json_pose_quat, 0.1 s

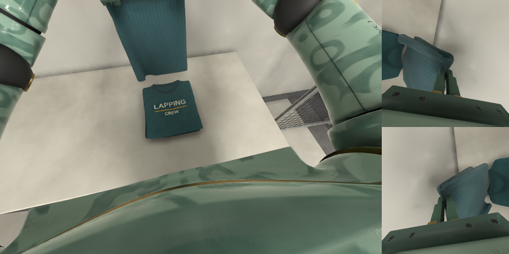R 713 -92 408, 69 1 -72, -72 -1 -69, 7. L 708 98 408, 69 2 -72, 72 1 69, 6. Base. Camera 115 -14 591, 43 -10 -90, -22 -97 0
{"right": {"position": [0.713, -0.092, 0.408], "rotation": [0.267, -0.662, 0.649, -0.262], "gripper": 0.007}, "left": {"position": [0.708, 0.098, 0.408], "rotation": [0.257, 0.650, 0.662, 0.269], "gripper": 0.006}, "base": [0.000, 0.000, 0.000]}

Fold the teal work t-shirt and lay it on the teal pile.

{"right": {"position": [0.716, -0.090, 0.408], "rotation": [0.271, -0.651, 0.656, -0.270], "gripper": 0.005}, "left": {"position": [0.714, 0.099, 0.409], "rotation": [0.266, 0.653, 0.655, 0.271], "gripper": 0.004}}
